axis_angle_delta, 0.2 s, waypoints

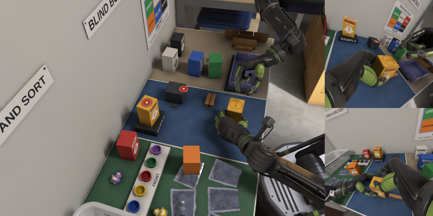R 450 -62 145, 40 66 -64, 89 -45 10, 7, tips 15 31 124, 15 62 125, 6 43 72, -10 40 64, -21 39 58. L 476 -40 45, -38 -80 -46, -87 48 -12, 48, tips 15 -15 125, 21 -79 125, 4 -77 126, -13 -75 122, -27 -74 109. Base. Camera 731 529 789, -1 -66 -75, -99 10 -7

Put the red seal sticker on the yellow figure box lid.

right position: 0.7 -0.8 -0.2; rotation: -0.94 -0.33 0.08 3.3; gripper: 0.7; thumb: -0.1 0.0 0.0; index: -0.1 0.0 0.0; middle: 0.0 0.0 0.0; ring: 0.0 0.0 0.0; little: -0.1 0.0 0.1
left gripper: 3.3; thumb: 0.0 -0.3 -0.1; index: 0.0 0.2 0.0; middle: 0.0 0.2 0.0; ring: 0.0 0.2 0.0; little: 0.0 0.0 0.0
base: 0.0 0.0 0.0
